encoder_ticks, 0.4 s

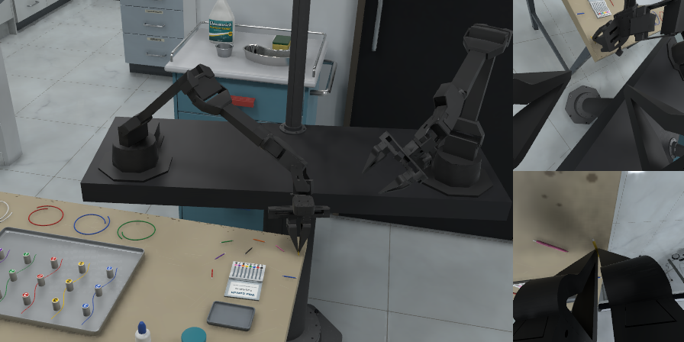R joints 62 46 69 -27 53 71, 401 5 19, 44 5 -90, -9 100 1, 2. L joints 33 -11 131 56 36 125, 312 185 170, 17 -70 -70, -78 -53 34, 66. Camera 1564 -88 953, -85 -1 -52, -3 100 3
2749,2567,2834,1741,2650,2852,2,2426,1928,3543,2684,2462,3472,66

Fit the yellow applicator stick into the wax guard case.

2716,2511,2875,1746,2664,2849,0,2426,1928,3543,2684,2462,3472,66
